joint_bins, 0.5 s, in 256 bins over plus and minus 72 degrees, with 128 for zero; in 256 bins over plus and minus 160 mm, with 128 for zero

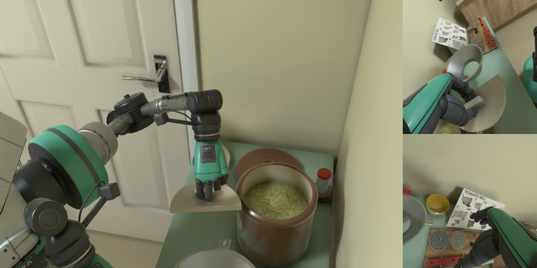R joints 130 21 -81 105 -94 98 -97, 429 38 395, 0 0 -100, 100 0 0, 96, tips 15 -12 123, 21 106 124, 4 106 125, -13 107 122, -28 104 102. L joints -42 59 83 128 111 -96 -32, 287 401 261, -5 6 -100, -68 73 8, 11, tips 15 -33 124, 24 -58 126, 7 -59 126, -10 -42 56, -22 -42 51. Torso joints 211. Base. Camera 774 -119 1109, -50 54 -68, 76 64 -5

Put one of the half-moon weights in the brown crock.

128 128 128 128 128 128 128 255 128 128 128 128 128 128 128 128 128 128 128 128 128 128 128 123 134 136 119 103 136 171 0 128 128 128 128 128 128 128 128 128 128 128 128 128 128 128 128 128 128 128
